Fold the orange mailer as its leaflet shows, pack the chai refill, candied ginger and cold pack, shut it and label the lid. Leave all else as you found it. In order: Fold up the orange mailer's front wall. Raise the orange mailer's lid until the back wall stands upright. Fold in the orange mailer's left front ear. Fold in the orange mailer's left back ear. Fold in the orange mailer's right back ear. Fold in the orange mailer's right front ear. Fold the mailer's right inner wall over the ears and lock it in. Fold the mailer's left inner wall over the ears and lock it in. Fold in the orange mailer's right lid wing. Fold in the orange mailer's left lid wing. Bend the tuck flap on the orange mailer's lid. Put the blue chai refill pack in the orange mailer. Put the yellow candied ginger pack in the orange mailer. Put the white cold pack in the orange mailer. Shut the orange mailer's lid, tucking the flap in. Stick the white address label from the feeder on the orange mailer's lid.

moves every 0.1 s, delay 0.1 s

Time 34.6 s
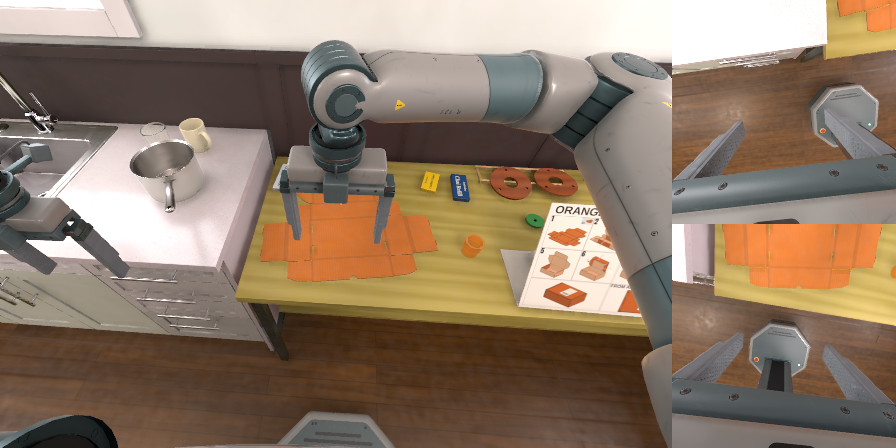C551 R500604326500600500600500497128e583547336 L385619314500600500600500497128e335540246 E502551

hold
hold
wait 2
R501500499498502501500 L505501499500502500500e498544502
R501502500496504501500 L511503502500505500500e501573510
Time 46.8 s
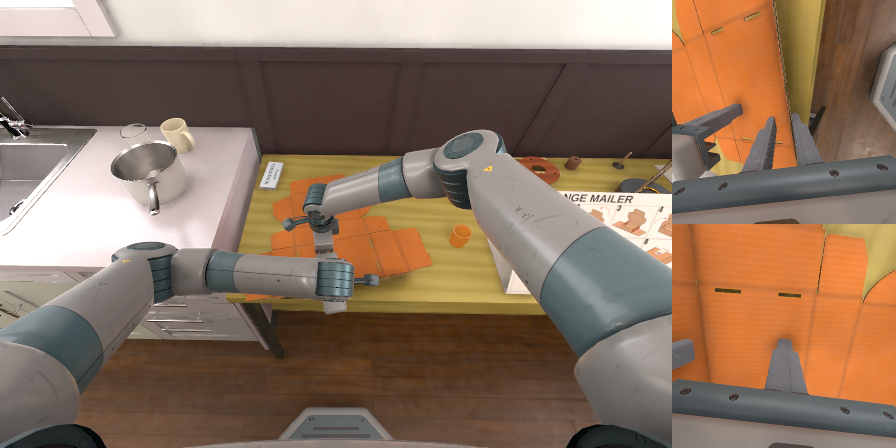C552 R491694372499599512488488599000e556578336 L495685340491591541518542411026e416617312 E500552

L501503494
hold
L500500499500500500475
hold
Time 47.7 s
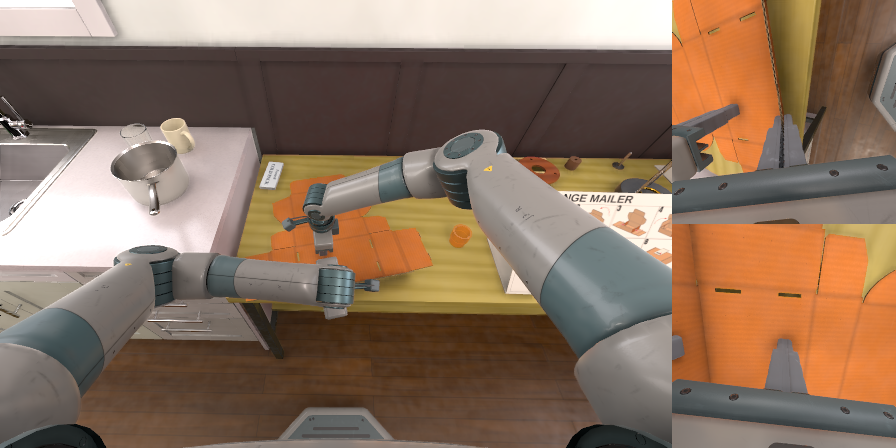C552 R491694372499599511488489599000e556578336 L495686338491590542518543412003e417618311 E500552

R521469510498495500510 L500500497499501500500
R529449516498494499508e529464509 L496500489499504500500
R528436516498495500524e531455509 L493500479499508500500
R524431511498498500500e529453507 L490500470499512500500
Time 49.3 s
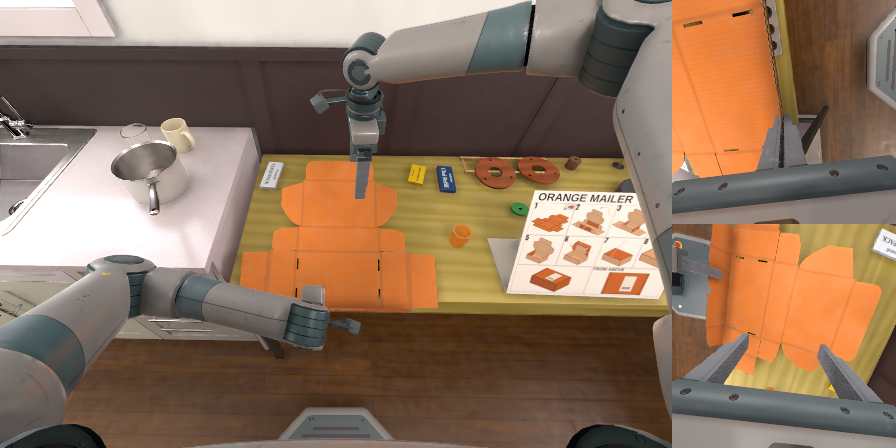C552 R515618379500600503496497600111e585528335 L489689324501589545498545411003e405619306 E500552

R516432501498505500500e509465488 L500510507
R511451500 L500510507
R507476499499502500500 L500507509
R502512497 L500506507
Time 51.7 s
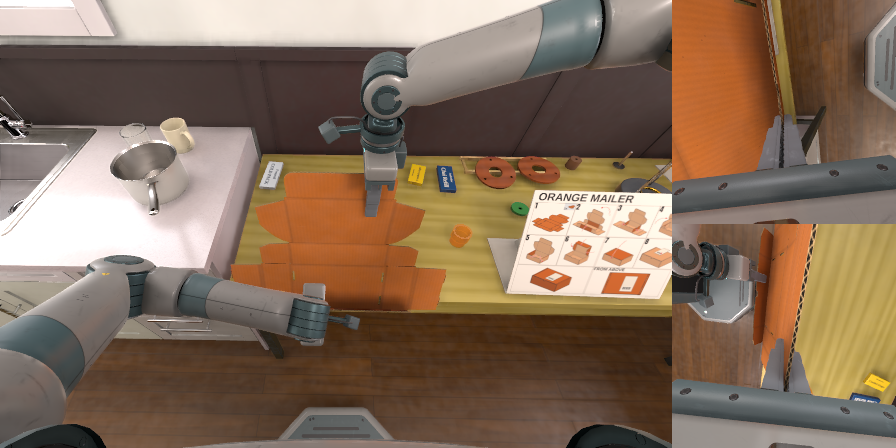C552 R519618349500600499502501600003e596521330 L489693326501590543498543410003e405619306 E500552

R500499502
R501503509501500500500 L500498500496500500500
R501508518500500500500 L500496500493500500500
R501516525498500500500 L500493500489500500500
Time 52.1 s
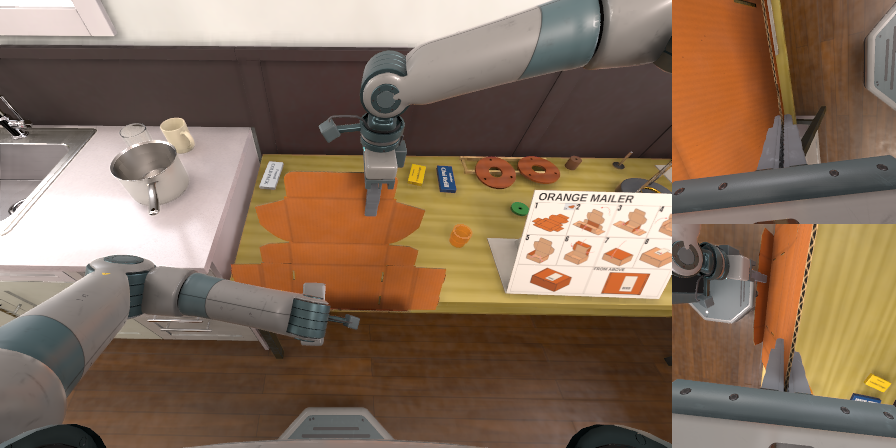C552 R519618350500600498502502600002e596522330 L489693326501591542498542409003e405619306 E500552

R501523529497500500500 L500491500487500500500
R501530528496500500500 L500489501486500500500
R500535525496500500500e484529511 L501487503486499500500
R500540519495499500500 L501485504487499500500
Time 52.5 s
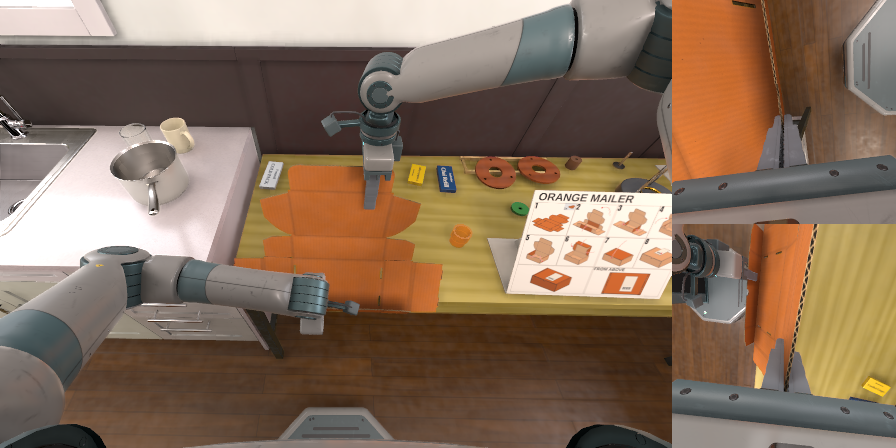C552 R520623359500600496503505600002e594528332 L489691325500596527497527404003e405615309 E500552

R500543514494499500500 L501484507488499500500
R499544509494499500500 L502485509489499500500
R500543505494499500500 L502486511490499500500
R499542501 L501490509492499500500
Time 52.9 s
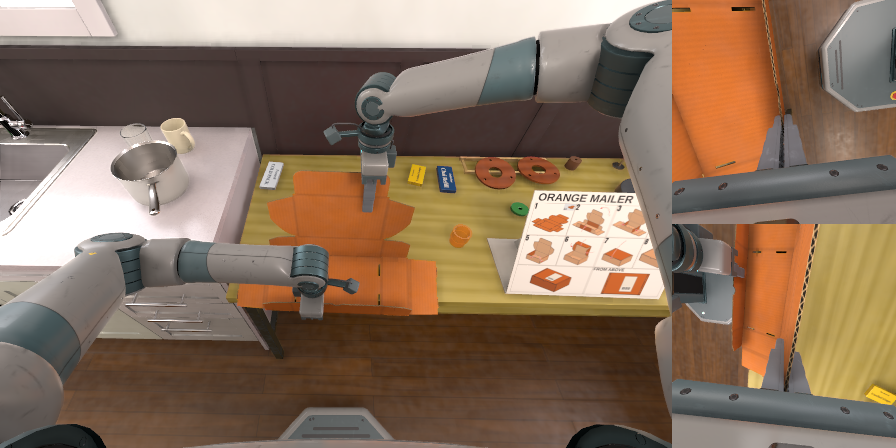C552 R520636366500600492503508600002e590537335 L489687326500600509496509401003e405610313 E500552

R499539497495498501500e489530504 L501492509495498500500e504490509
R499528495 L501495506498498501500
hold
R501501499500500500500 L501499498500500500500
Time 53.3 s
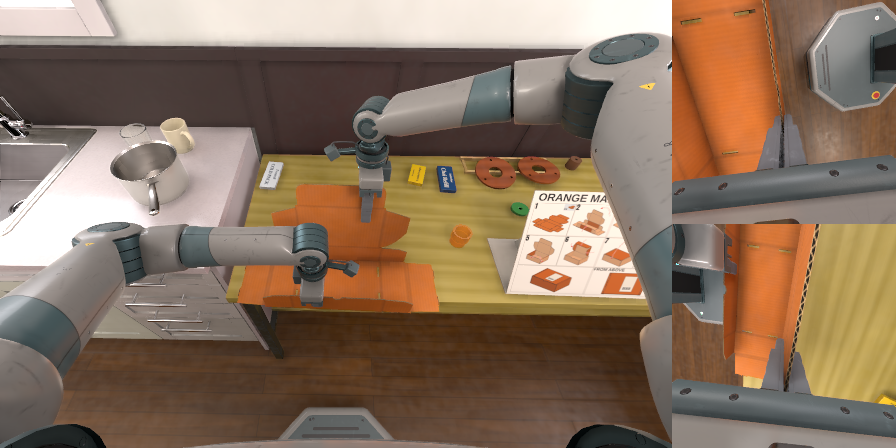C552 R520646367500600490504510599003e588544336 L489685327500600499496499400003e406607316 E500552

hold
hold
L500499499501500500500
hold
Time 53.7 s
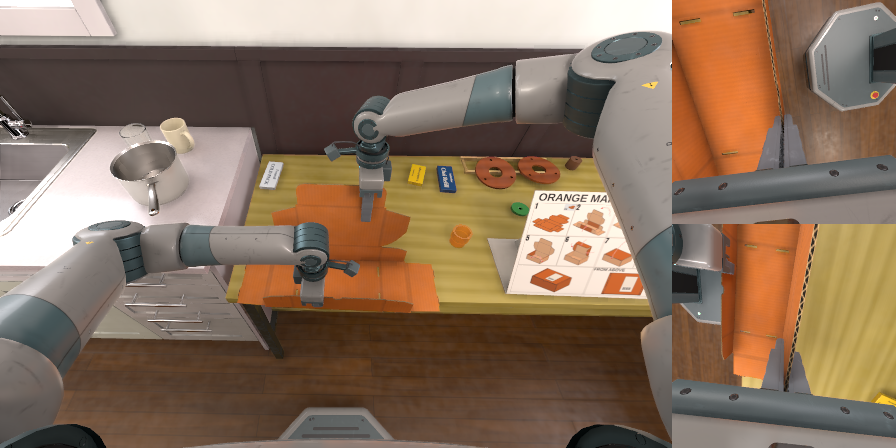C552 R520647368501600491504509600003e588544336 L489685327500600499496499400003e406607316 E500552

R500500496498499500500
R500502497497500500500
R499504498495500501500
R499505499494500501500
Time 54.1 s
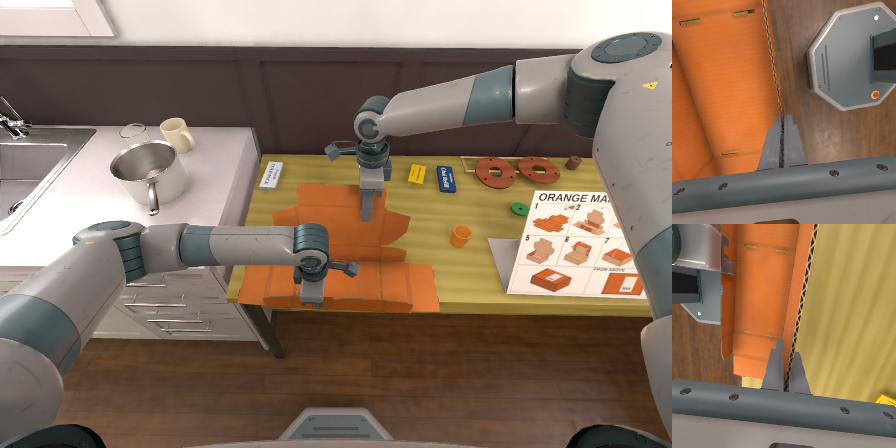C552 R520647368501600491504509600002e588545336 L489685327500600499496499400003e406607316 E500552

R499506499494500502500
hold
R500506496
hold
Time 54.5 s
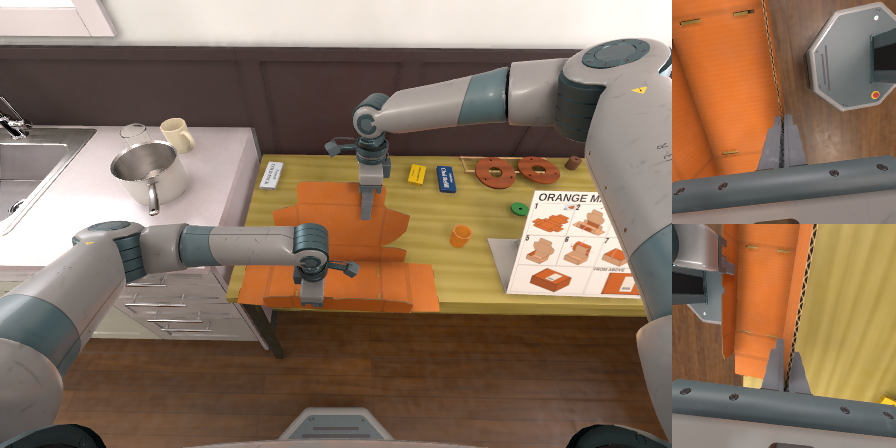C552 R520647369501599487505513599002e586546337 L489685327501600499496499400003e405607316 E500552

hold
R500509493 L501494505508500500533
R500511491 L502489510515500500537
L503485514520500500500
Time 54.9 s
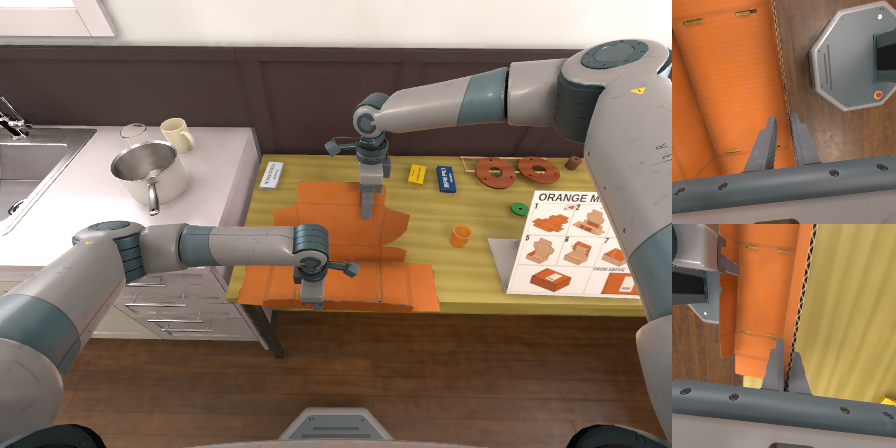C552 R520647370501599487504513599002e586546337 L489684328501600503496503400037e405607316 E500552

L503485519521500499500
L502490529521500499500
L502498538519500499500
L502509539514500500500
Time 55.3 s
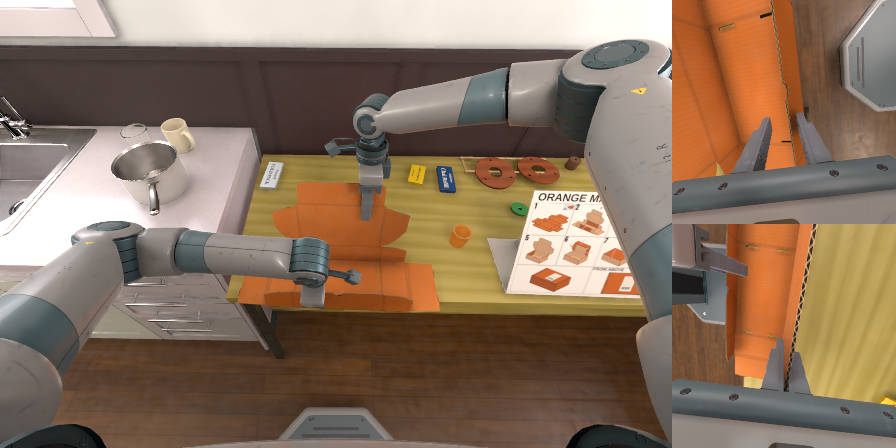C552 R520647370501599487505513599002e587547337 L490680335502597526496526404040e405607316 E500552

L502517534
L501515523
L500507510501500500500
L497492495497500500500
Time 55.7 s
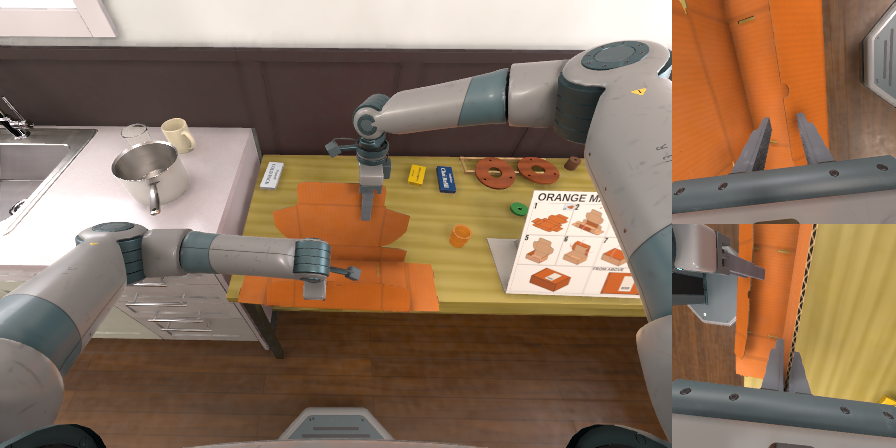C552 R521647370500599488505512599003e587547338 L490683344501594533495533406041e406608317 E500552

L492476478493500500512
R499511495497499501500 L481465462488500500500
L470463450484500500523
L461473443484500501500
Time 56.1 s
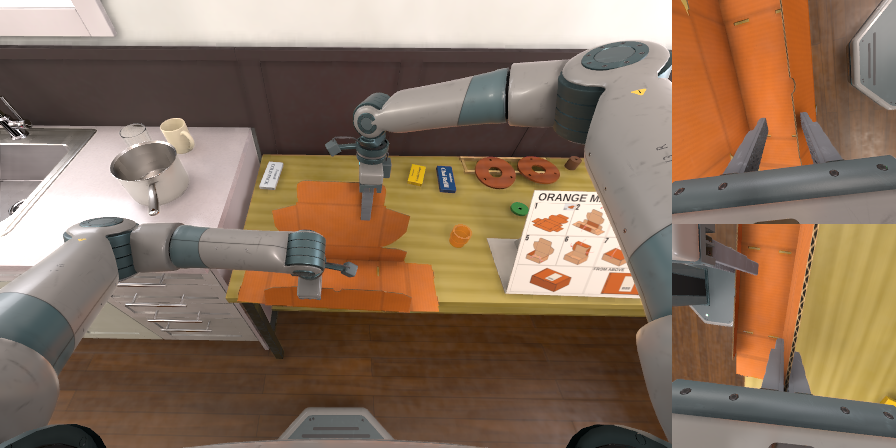C552 R520647369500599486505514599002e587547336 L487676337502597526496526403064e403605316 E500552

L456482442485500501512
L454491441487500501500
L452498442488500501509e455492474
L454505445489500501500
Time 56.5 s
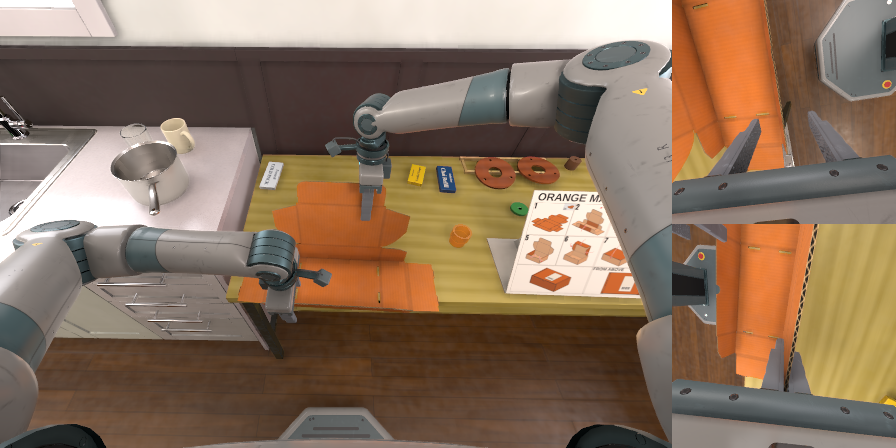C552 R520647369500599487505513599002e587547337 L473670319501599511495511401085e390601312 E500552

L457513454491500501500
L464530472
L472544492
L485541514498500500500
